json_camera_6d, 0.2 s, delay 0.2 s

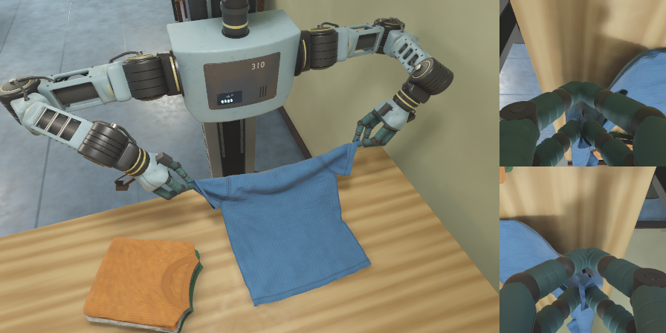R -168 50 690, 47 41 78, -30 -76 58, 0, tips 19 -1 131, 19 8 133, -19 8 133, -19 -8 133. L 322 -71 787, -49 64 59, 30 76 -57, 0, tips 19 4 131, 19 -5 133, -19 -7 133, -19 7 133. Base. Camera 1567, 1 -60 -80
{"right": {"position": [-0.168, 0.050, 0.690], "rotation": [-0.830, 0.505, 0.237, -0.299, -0.761, 0.577], "gripper": 0.000, "thumb": [0.019, -0.001, 0.131], "index": [0.019, 0.008, 0.133], "middle": [-0.019, 0.008, 0.133], "ring": [-0.019, -0.008, 0.133]}, "left": {"position": [0.322, -0.071, 0.787], "rotation": [0.819, 0.099, 0.566, 0.305, 0.760, -0.574], "gripper": 0.000, "thumb": [0.019, 0.004, 0.131], "index": [0.019, -0.005, 0.133], "middle": [-0.019, -0.007, 0.133], "ring": [-0.019, 0.007, 0.133]}, "base": [0.000, 0.000, 0.000]}

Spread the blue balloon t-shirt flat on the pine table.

{"right": {"position": [-0.169, 0.050, 0.693], "rotation": [-0.830, 0.505, 0.237, -0.299, -0.761, 0.575], "gripper": 0.000, "thumb": [0.019, 0.026, 0.111], "index": [0.019, -0.034, 0.099], "middle": [-0.019, -0.035, 0.098], "ring": [-0.019, 0.035, 0.098]}, "left": {"position": [0.322, -0.071, 0.789], "rotation": [0.819, 0.099, 0.565, 0.304, 0.762, -0.573], "gripper": 0.000, "thumb": [0.019, -0.023, 0.112], "index": [0.019, 0.038, 0.097], "middle": [-0.019, 0.037, 0.097], "ring": [-0.019, -0.037, 0.097]}, "base": [0.000, 0.000, 0.000]}
